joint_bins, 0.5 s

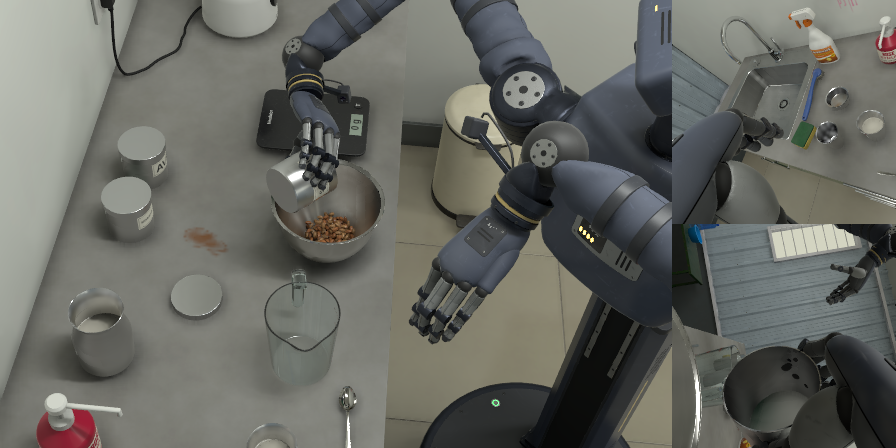R joints 61 118 -95 106 8 67 16, 328 -447 222, 74 34 -58, -4 88 47, 76, tips 17 2 125, 21 93 125, 4 93 125, -13 89 122, -27 88 109. L joints 131 17 -88 103 -86 92 -93, 440 -23 448, 0 0 -100, -100 0 0, 96, tips 15 12 123, 21 -106 124, 4 -106 125, -13 -107 122, -28 -104 102. Torso joints 808. Camera 1024 380 1410, -44 -46 -77, -76 65 4

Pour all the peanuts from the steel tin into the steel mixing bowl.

103 118 166 120 122 117 221 162 128 128 128 128 128 128 128 128 128 128 128 128 128 128 128 128 128 128 128 128 128 128 255 128 128 128 128 128 128 128 128 128 128 128 128 128 128 128 128
